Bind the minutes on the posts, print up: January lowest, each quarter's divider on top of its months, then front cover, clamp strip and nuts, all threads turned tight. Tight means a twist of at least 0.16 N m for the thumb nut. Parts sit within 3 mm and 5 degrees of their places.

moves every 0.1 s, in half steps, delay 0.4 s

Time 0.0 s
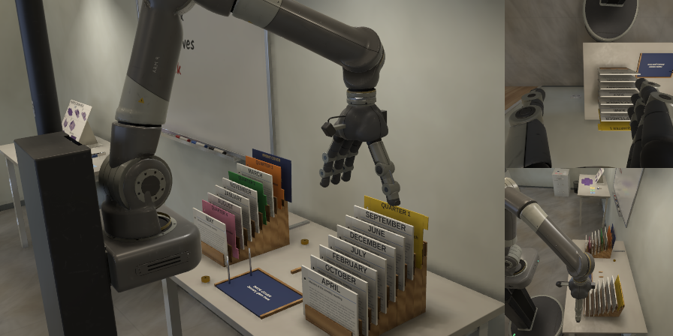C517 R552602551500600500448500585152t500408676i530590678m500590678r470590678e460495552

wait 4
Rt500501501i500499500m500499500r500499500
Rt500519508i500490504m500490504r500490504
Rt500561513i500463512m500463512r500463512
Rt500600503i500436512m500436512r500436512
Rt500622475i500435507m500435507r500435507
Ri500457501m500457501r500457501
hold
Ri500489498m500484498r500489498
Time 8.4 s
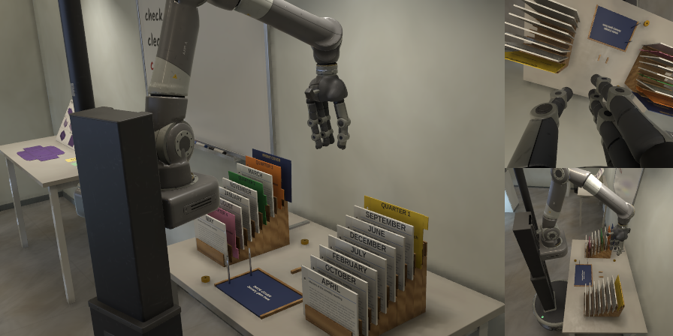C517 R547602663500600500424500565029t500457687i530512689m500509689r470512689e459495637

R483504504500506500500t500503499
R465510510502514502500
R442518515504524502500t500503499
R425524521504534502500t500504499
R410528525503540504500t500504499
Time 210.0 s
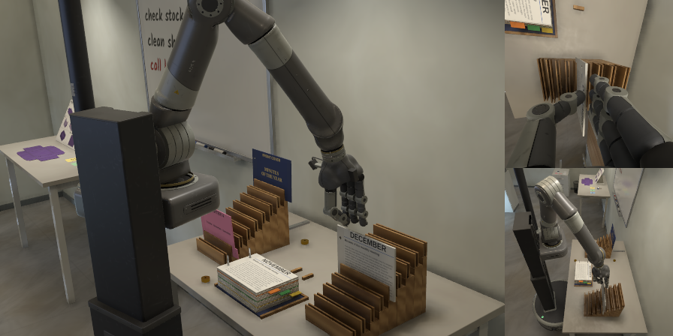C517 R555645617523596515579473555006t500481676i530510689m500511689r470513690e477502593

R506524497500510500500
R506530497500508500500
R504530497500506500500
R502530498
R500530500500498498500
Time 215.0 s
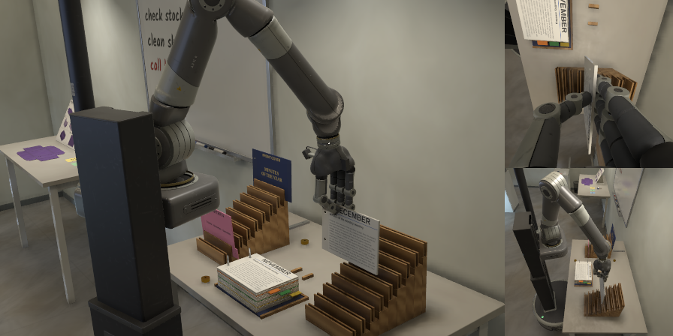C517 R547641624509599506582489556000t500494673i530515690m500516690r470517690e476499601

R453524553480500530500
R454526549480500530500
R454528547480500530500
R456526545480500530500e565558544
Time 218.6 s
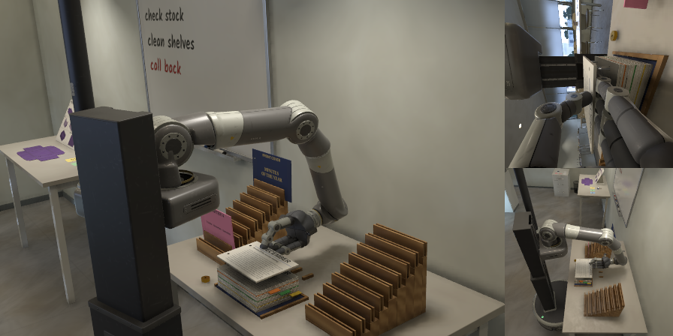C517 R498687667420519443517598508000t500494673i530514690m500516690r470519691e524590662

hold
hold
hold
Rt500507496
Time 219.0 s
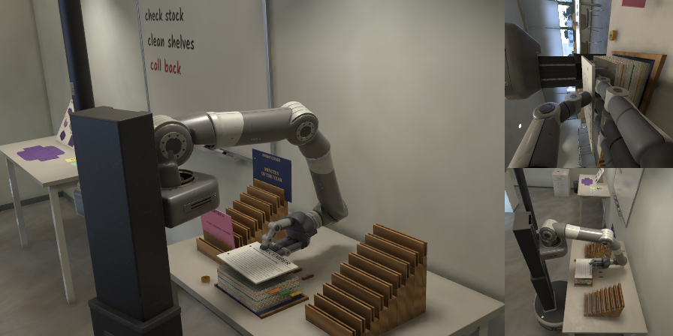C517 R498687667420519443517598508000t500493673i530513690m500515690r470518691e524591662

Rt500509495
Rt500511494
Rt500514493
hold
R500498500
R498486500
R498476500498500500500
R498472498
R497474496
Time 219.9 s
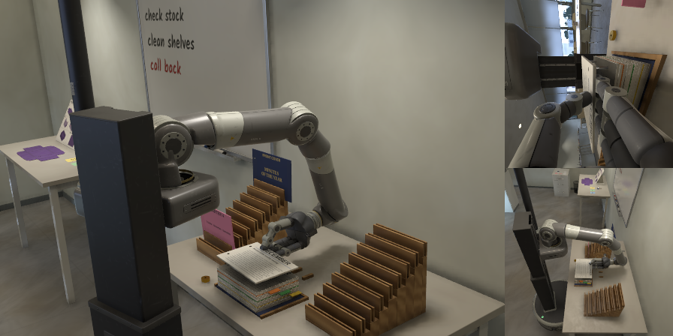C517 R498687667420519443517598508000t500494672i530514690m500516690r470519691e524591662

R496484498
R498496500498500502500
hold
R500500500
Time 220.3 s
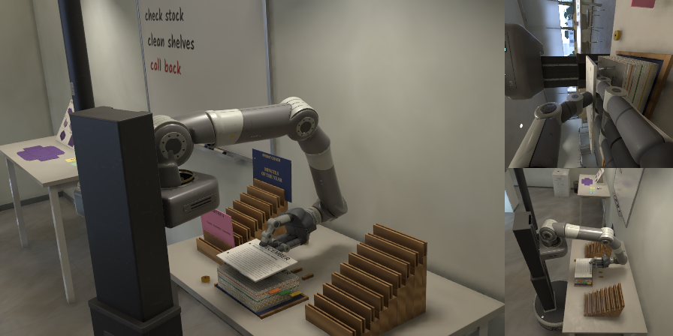C517 R498683667420519443517598508000t500495672i530516690m500517690r470519691e525587662

hold
hold
hold
R500508502500498500500
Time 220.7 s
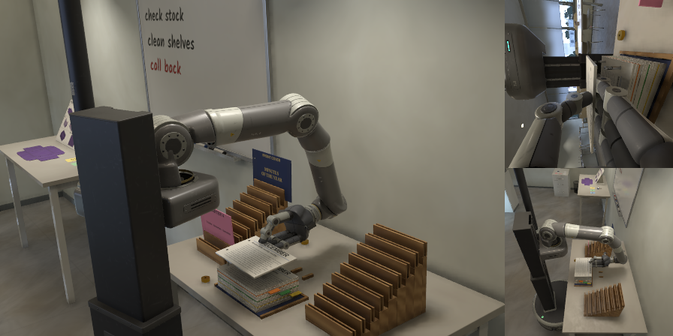C517 R498681667420518442517598507000t500495673i530516690m500517690r470519691e525585662

R500518502500496498500
R498520502
R500518500
R502512500
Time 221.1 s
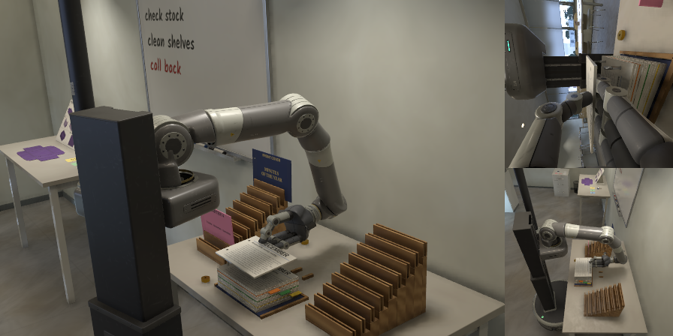C517 R498681667420518442517598507000t500495673i530516690m500517690r470519691e525585662

R503508504
R505504505
R505502505
R504504502
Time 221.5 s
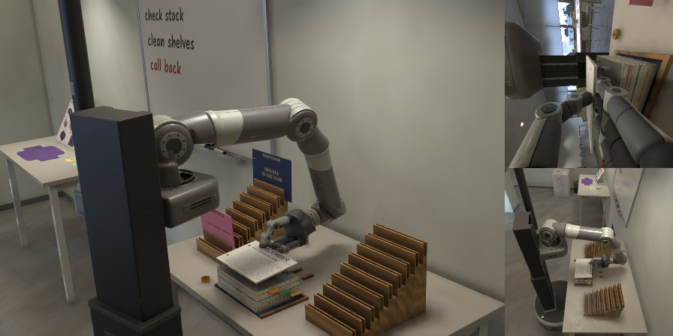C517 R498686667421519441517598508000t500495673i530516690m500517690r470519691e524589663

R502506500
hold
R502500500
hold
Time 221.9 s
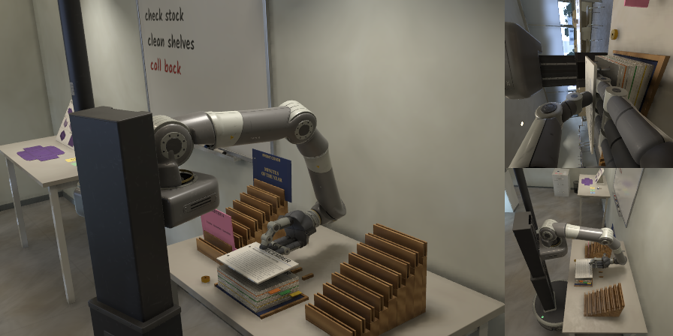C517 R498687667421518441517598508000t500495673i530516690m500517690r470519691e523591664

hold
R502502500500500496500
R502504500501502494500
R502506500503502494500
R502506500503500494500
hold
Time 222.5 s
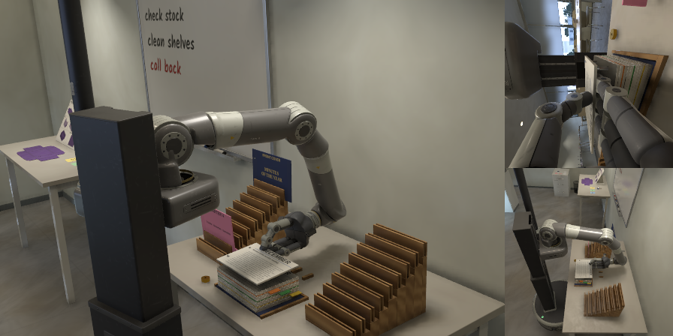C517 R498687667421518441517598508000t500495673i530516690m500517690r470519691e523591664

hold
hold
R520500498t500501498
R537500496
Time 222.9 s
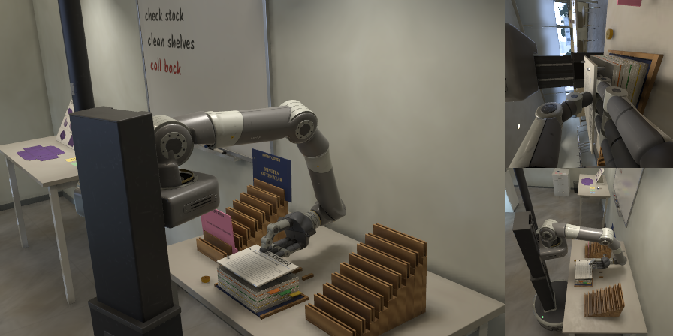C517 R498689667422522442521597509000t500495673i530516690m500517690r470519691e524590663

R547498496t500500498e503510492
R547498494500500498500t500503498
R543498493t500505497
R539496493500500498500t500506496
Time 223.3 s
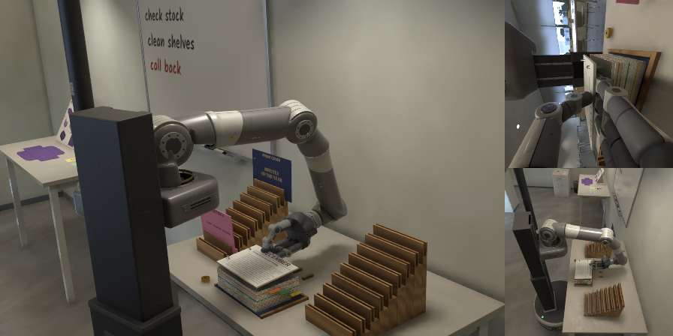C517 R500689667422522442521597509000t500494673i530515690m500516690r470518691e524590663

R531486496505500495500t500505497
R521472496507500489500
R503460504512498483500t500501500
R486452516517498478500
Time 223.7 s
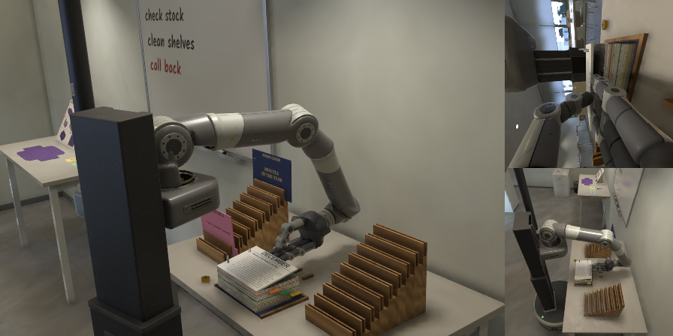C517 R510688666422523442522597510000t500495671i530512690m500512690r470513690e524593662

R473450527519500474500e498382466
R464450532522500472500
R462452534522500472500
R457454535522500472500
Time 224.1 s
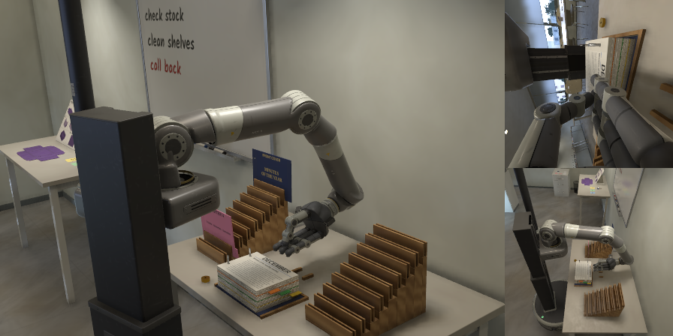C517 R513682666425535444531593517000t500497670i530512689m500513690r470513690e526582659

R455456537522502472500
R457456537522500472500
R455460537520500472500
R453464541519500474500e450420480
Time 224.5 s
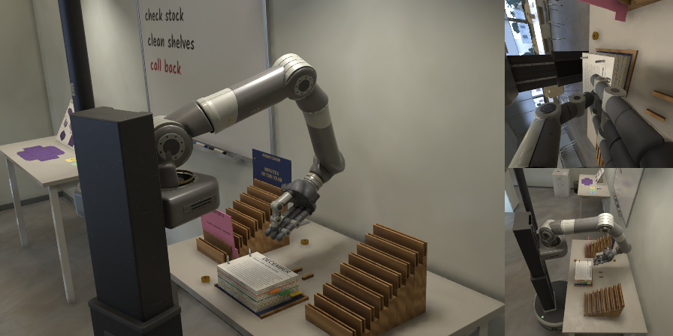C517 R505672673436559451550581531000t500497670i530511689m500513690r470513690e523557653

R450466542521500474500e448428482
R450470542522500472500e443430489
R448476544522500472500e438436496
R448480548521500474500
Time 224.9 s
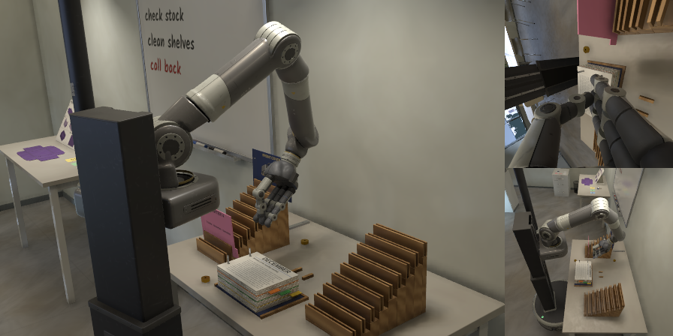C517 R495663682451578461566562542000t500497670i530511689m500513690r470513690e513535649

R448484550521500474500
R443488551521500474500
R443492553519500474500
R443496553519500474500
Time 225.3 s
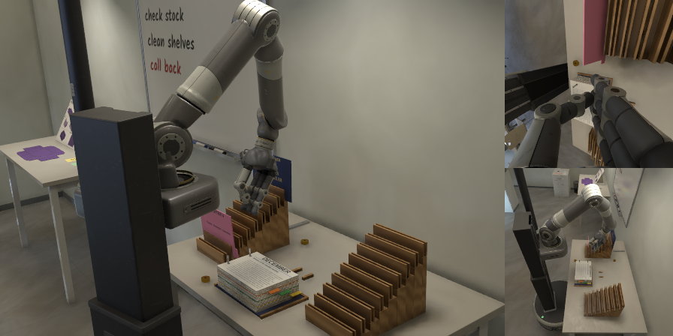C517 R486658691467591473575542550000t500497670i530511689m500513690r470513690e501519647

R443500553519500474500
R443500553519500474500e431484534
R443502555519500474500e441492535
R443506555519500476500e441500539
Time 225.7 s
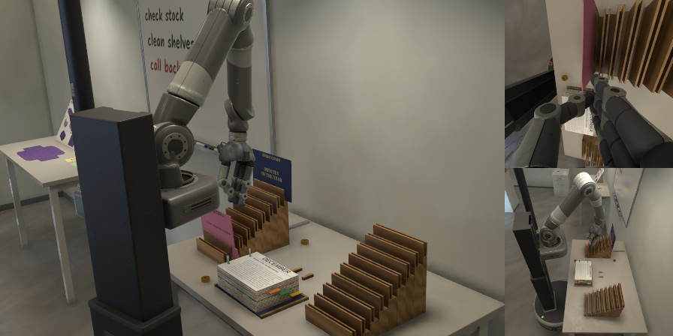C517 R474656703486598488581518555000t500497670i530511689m500513690r470513690e485510651

R448510550519500478500e443504541
R452512545517500480500e442506543
R464514534514500484500e449508538
R477516523509500489500e462510530
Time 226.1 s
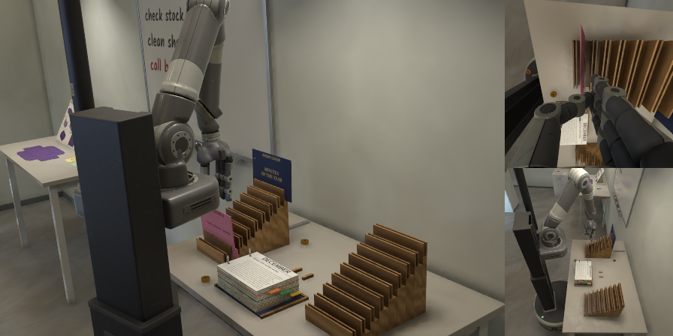C517 R462656715506600502582494556000t500497670i530511689m500513690r470513690e470506659

R491510511505500495500
R498504504
hold
hold
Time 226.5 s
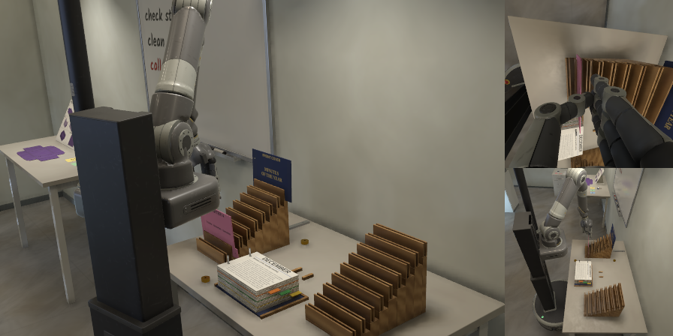C517 R451659726522597514580474555000t500497670i530511689m500513690r470513690e458508668

Rt500492505
Rt500488506
Rt500489505
hold
hold
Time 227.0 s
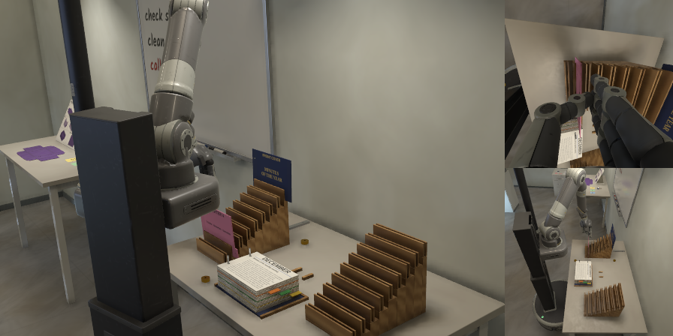C517 R450660727523596516579472554000t500497670i530511689m500513690r470513690e455509670

hold
hold
hold
hold
